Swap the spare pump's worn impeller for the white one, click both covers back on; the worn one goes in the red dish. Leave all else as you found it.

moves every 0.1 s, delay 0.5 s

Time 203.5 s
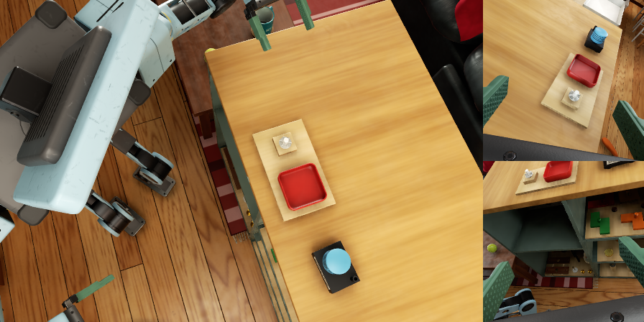C574 R450703230567552553555514418110e370736194 L529689367543547423418484445110e484733432

hold
R500497500e496495498 L500497500
R500490500e490484496 L500491500e500492500
R499482500e487473496 L499482500e500484500
R499476501e488467496 L499476501500500499500e500477501
R500472501500500499500e491466496 L500472501e502474502
R500474500e493469497 L500475500e502475502
R500479500e494474499 L500479500e500479501
R500482500e495476500 L500481500e499482500
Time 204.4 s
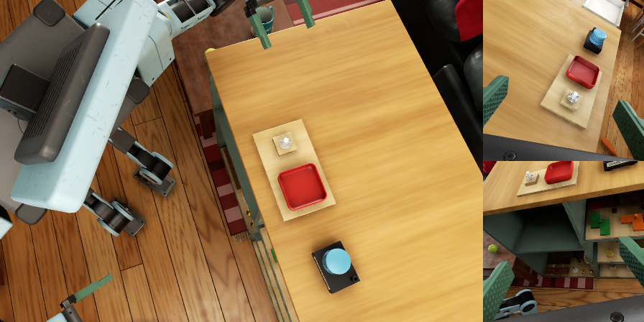C574 R450698230567552553555513418110e366730193 L529685367543547423418484445110e484729433

R500481500e494476501 L500481500e499481500
R500482500e493475501 L500482500e498482500
R500488500500500501500e490477502 L501488499500500501500e496486499
R501497499e491485502 L501496499e496493499
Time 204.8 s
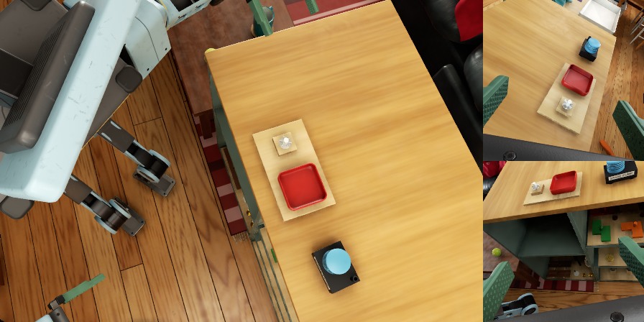C574 R450687230567552553555513418110e363716192 L529674367543547423418485445110e485719433

hold
hold
L500499500
hold
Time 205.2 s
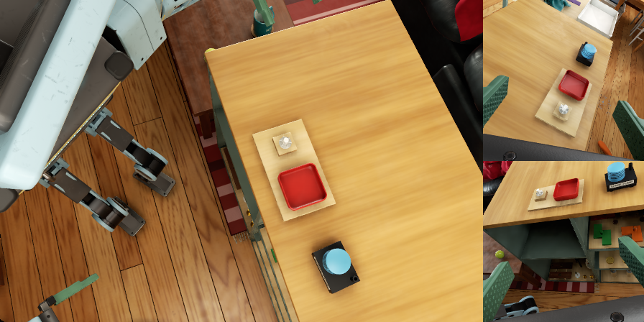C574 R450680230567552553555513418110e360706192 L529666367543547423418485445110e484711433

B500500501
B500500510
B500500525
B500500537
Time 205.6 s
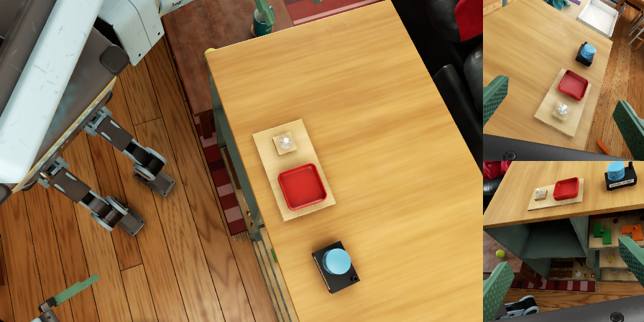C574 R450680230567552553555513418110e359705192 L529667367543547423418484445110e483711433

B500500536
B500500523
hold
hold
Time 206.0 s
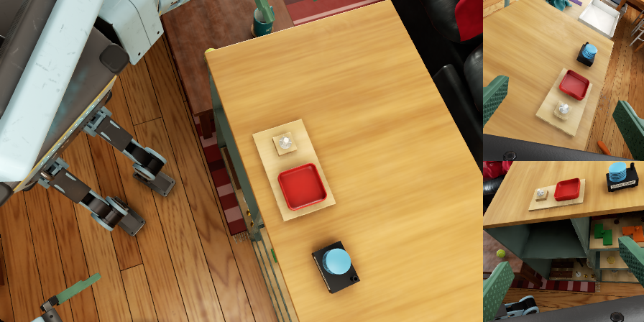C574 R454680232565552555558513420110e363705191 L528667372546547425420484442110e480711436

hold
hold
hold
R503501500 L501503495500502500500
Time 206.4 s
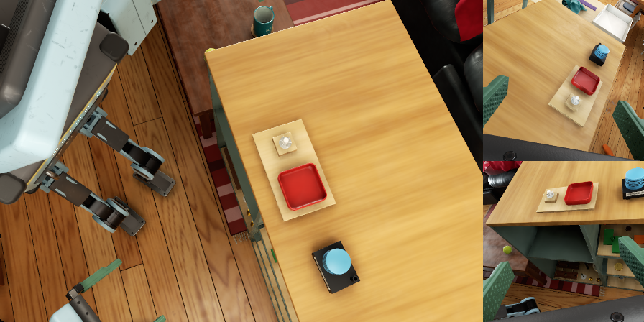C574 R461680237561552560564513424110e374705190 L524667382551547428425484436110e472711443

R506503500 L503507487501504500500
R512507501500501500500 L506513476502507500500
R519509502499502499500 L507519467502510499500
R525513502499503499500 L509523460502513499500
R529515502499503499500 L510525456503514499500
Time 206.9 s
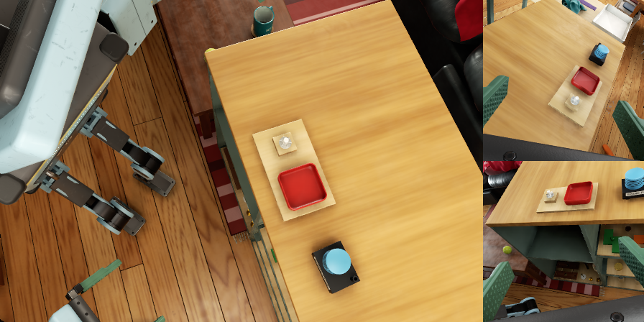C574 R461680237561552560564513424110e374705190 L525667382551547428424484437110e472711442

R532516502499503499500 L510525455503514499500
R532516502499504499500 L509524456502514499500
R529515501499504499500 L508521460502513500500
R525513501 L507518465502511500500
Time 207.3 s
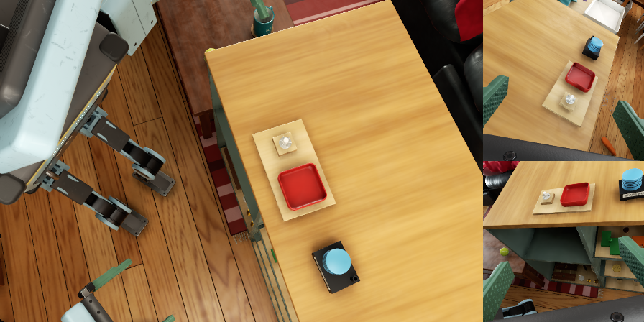C574 R467683237562552558562512423110e379707191 L527673370542549423417486446110e474710442

R523512501500502499500 L507516469502509499500e517483493
R522512501499503499500 L507515470501509499500e522503480
R523512502499503499500 L508515469501510499500e525517470
R525512502499503499500 L509515466502509499497e527519464
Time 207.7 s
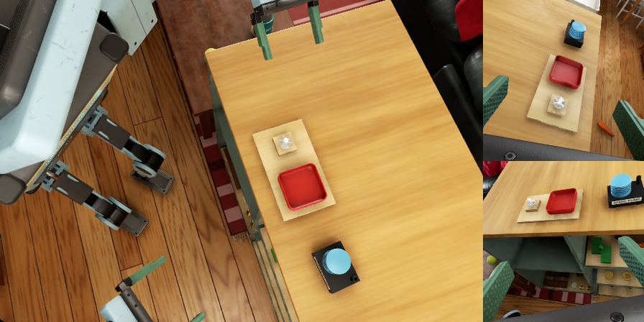C574 R481691238565553554558510420110e387710194 L531685351525552418407489464110e479702442

R528514501499503499500 L511516461503507500500e527518459
R531516502499503498500 L512516455503504500496
R533517502499503498500 L513514452504501499500
R533518502499504499500 L514513452504498499495
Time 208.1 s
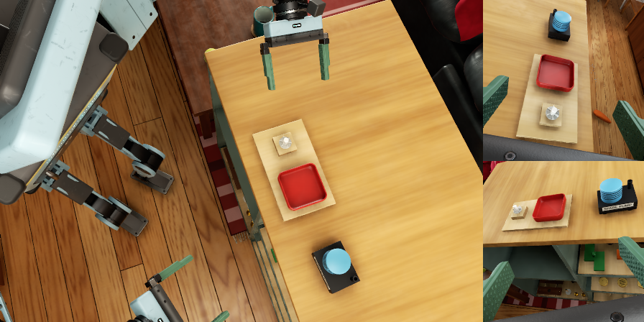C574 R491696239568552551556509417110e393713197 L534692337513555417403490478110e488701435

R533517502499504499500 L515511451504497499500
R533517502499504499500 L515509452504497499495
R533517502499504499500 L515509451504496499500
R533517502499503499500 L515509451503496500496
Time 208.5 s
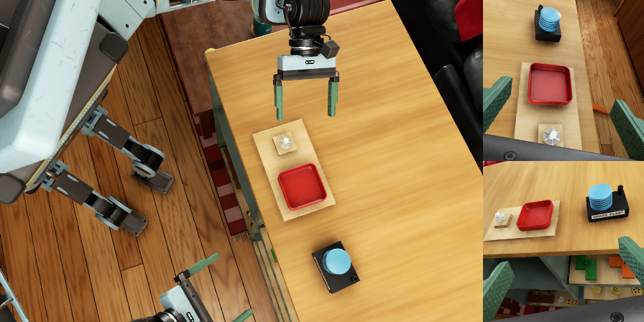C574 R503703240571552548553506415110e401715202 L538699319506558419401492487103e499707416

R532517502499503499500 L515509451503497500500
R533517502499504498500 L515509451504497499495
R532517502499504498500 L515509452504497499500
R530516502500503499500 L515509452503497499496
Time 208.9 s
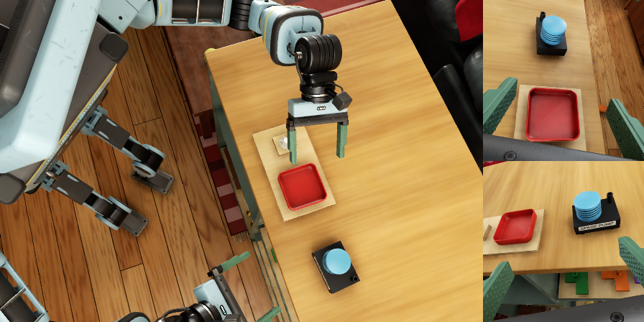C574 R518711241574552543548504412110e410717208 L545704298509564423401495484093e507708395

R527514501500503499500 L515509453503496500500
R523511501499503499500 L514508456503496500497
R518509501 L511507463503497499500
R513507501500502499500 L509506472502498499500
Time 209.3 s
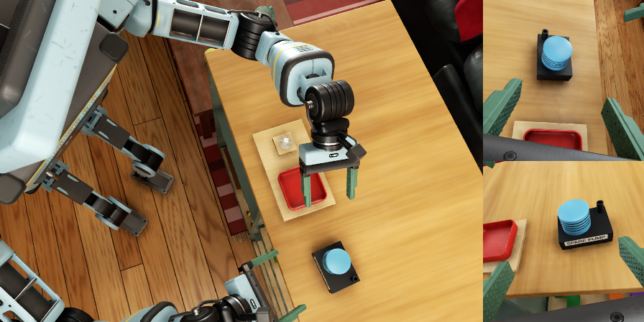C574 R532719242577551539544502410110e419717215 L551708276513568428402497480084e510704373

R508504501 L506505482
R505502501499501500500 L504503490500499500500
R503501500 L502501496
hold
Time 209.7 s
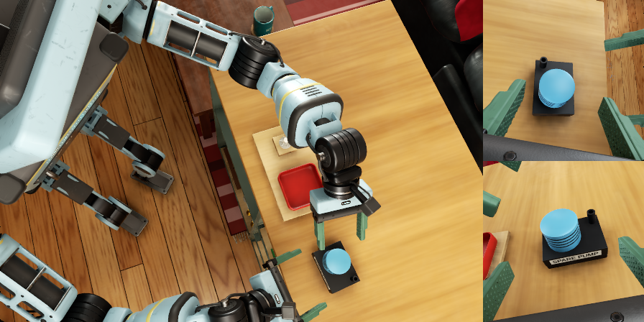C574 R543724242579550535541501409110e426715221 L557711256516572432403499476077e509696353

hold
R502505501 L500506501500500500496
R506511503 L501513501500499500489
R511519505501499500500 L501522502
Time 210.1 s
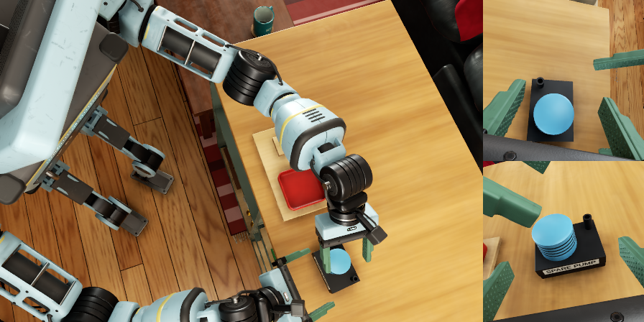C574 R547726243580550534539500408110e428715223 L559713249518573434403500474077e507693346

R514523506 L501528503500499500500
R515523506 L501530503
R514521507 L500526501
R512517506 L500522500
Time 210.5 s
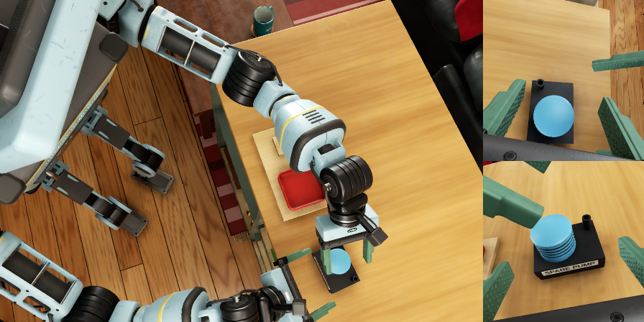C574 R547728243580550534539500408110e429715224 L559714249518573434403500474067e507695347

R511515504 L499519500
R508511503 L500514500
R505507502 L500510500
R503503501
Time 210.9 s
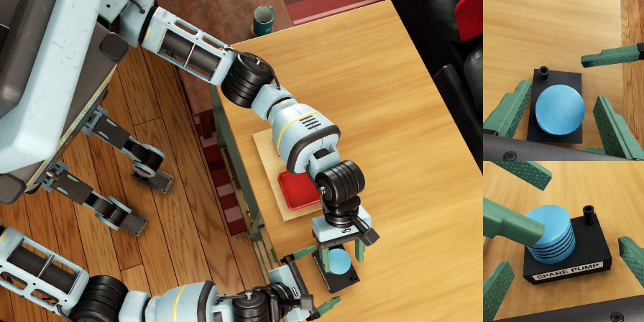C574 R553737245579550535540500408110e434715231 L559726250519573434404500473066e506701349

hold
L500500500
hold
R500500500500500500475 L500500500500500500476
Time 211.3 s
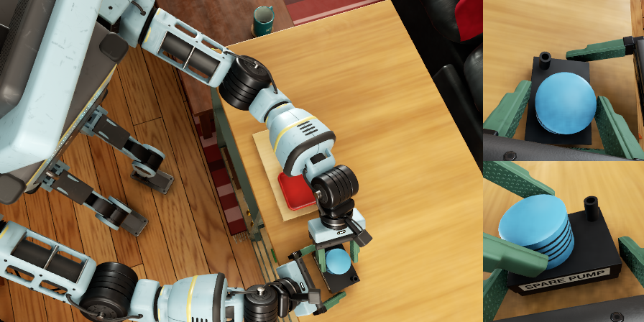C574 R557743247579550535540500408110e437713236 L559733250519573434404500473066e505704349

hold
hold
hold
hold
hold
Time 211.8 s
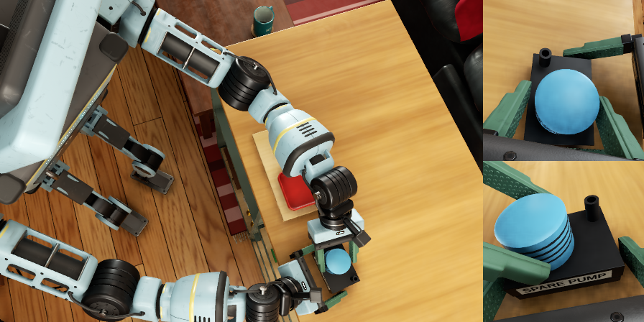C574 R558744247579550535540500408110e438713236 L559734250519573434404500473065e504704349

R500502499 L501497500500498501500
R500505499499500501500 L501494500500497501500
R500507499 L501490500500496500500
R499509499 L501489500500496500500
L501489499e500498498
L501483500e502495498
